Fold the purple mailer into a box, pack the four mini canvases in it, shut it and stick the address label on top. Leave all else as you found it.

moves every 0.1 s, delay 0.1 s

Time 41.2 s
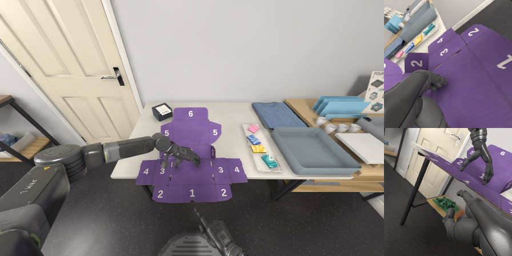C543 R513678275466591522460465584000t532578595i526643596m505540564r490538559l478537554e592616194 L491654341502600501401502489096t516510623i521394624m503392625r487393622l472396602e405583300 E500541

hold
Lt499498500
R500500503 Lm501505501
Lm501506502
hold
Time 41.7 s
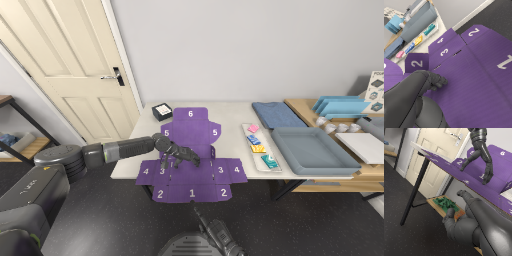C543 R513678276466591522460465584000t532578595i526643596m505540564r490538559l478537554e592616194 L491654341502600501401502489096t516509622i521394624m504392625r487393622l472396602e405583300 E500541

R500500501
hold
hold
Lt500499501m502506501
Lm502507501
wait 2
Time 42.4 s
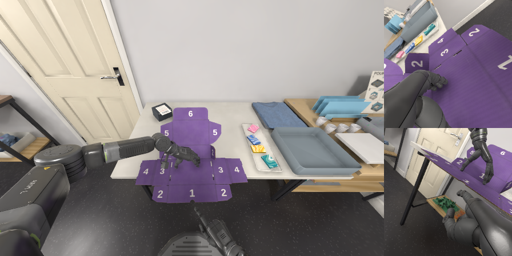C543 R513678276466591522460465584000t532578595i526643596m505540564r490538559l478537554e592616194 L491654341502600501401502489096t515509623i521394624m504393625r487393622l472396602e405583300 E500541

hold
hold
hold
hold
hold
hold
Lm501507502
hold
hold
hold
hold
Lm502508502
hold
hold
hold
hold
hold
Lt499499500
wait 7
Lm501508502
hold
R497500507 L497507498m501509502
R492501520 L497509498
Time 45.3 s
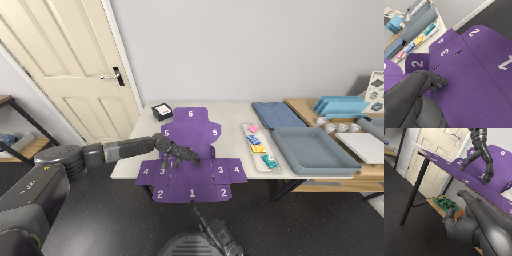C543 R513678276466591522460465584000t532578595i526643596m505540564r490538559l478537554e592616194 L492654341502600501401502489096t515509623i521394624m504393625r487393622l472396602e405583300 E500541

R489500527e500516529 Lm502509502
R489497525
R492492518
R496485509499498500500 L497509498
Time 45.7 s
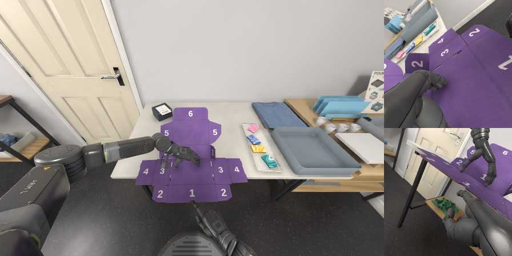C543 R509678285466591522460465584000t532578595i526643596m505540564r490538559l478537554e592622204 L492654341503600501401503489096t516510623i521394624m504394625r487393622l472396602e405583300 E500541

R500481504499497500500i500500501
R502479503500497500500i501499503
R502477505500497499500i501499502
R503473510499495499500i502502498
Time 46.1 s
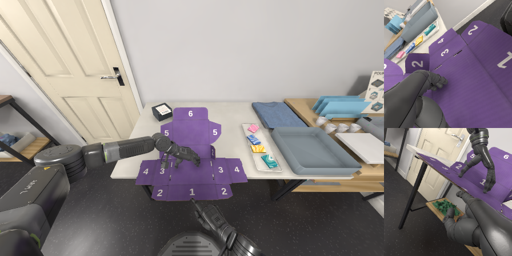C543 R508671287466592520457466583000t532578595i526641600m505540564r490538559l478537554e596621210 L492654341503600501401503489096t516510623i521394624m504394625r487393622l472396602e405583300 E500541

R504471516499493498500i502506492
R505472523500492496500i500504494 Lm501508501
R506475528500493494500i498505494
R505479533499494493500i496507491 Lm501507501
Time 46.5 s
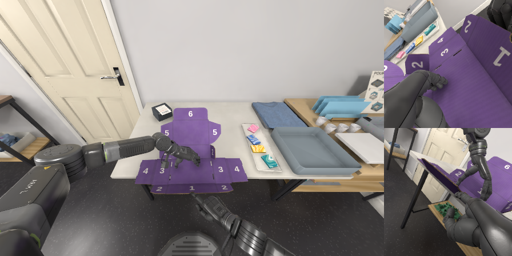C543 R510660292468594516448469579000t532578595i529638602m505540564r490538559l478537554e605619224 L492653342502600501401502489096t515511623i521394624m504394625r487393622l472396602e405583301 E500541

R504485536499495492500i493511487 Lm501507502
R504490539499497491500i490511486
R503495536498500490500i489511486
R502500529498502490500i490506492 Lt501498500m502506502
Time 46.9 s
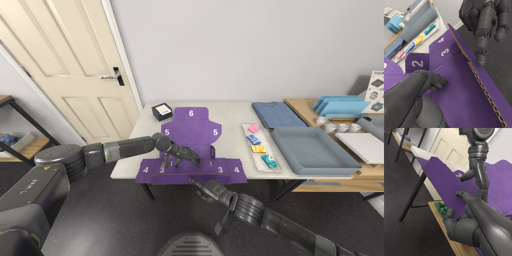C543 R512654305479597513438477575000t532578595i527644596m505540564r490538559l478537554e607616244 L492654341502600501401502489096t514510623i521394624m503394625r487393622l472396602e405583300 E500541

R501504521498502492500i494499502
R500505513498502495500i502496507 Lt502498500
R500503497499502501500i510493510
R499501472501501510500i511489514 L498508497
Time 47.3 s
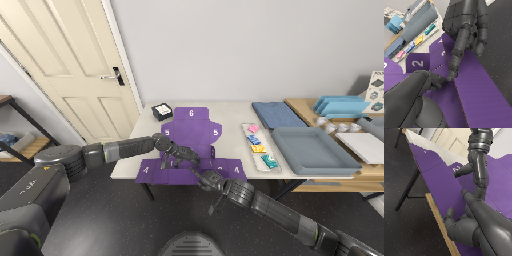C543 R513655314490599511436485576002t532578595i520649590m505540564r490538559l478537554e602618253 L492654341502600501401503489096t514509622i521394624m504394625r487393622l472396602e405583300 E500541

R498505452502501516500i511488514 L498507496
R497516443501503514500i510488513
R508521454499501507500i508488513 Lt501499501
R532514479498492498500i500490512 Lm502506502
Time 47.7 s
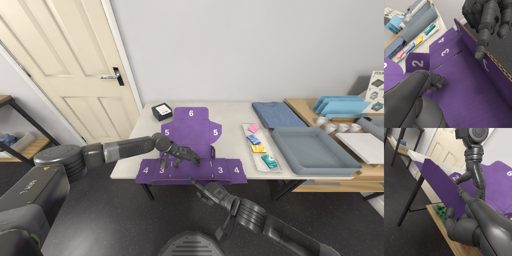C543 R511655298471594516443470576001t532578595i533648591m505540564r490538559l478537554e607617233 L491654341502600501401502489096t515509622i521394624m504394625r487393622l472396602e405583300 E500541

R552503501498485492500i488491511
R558495511498482491500i488495505 Lm503506502
R555494512498483491500i488500499
R547494511498486492500i489505493
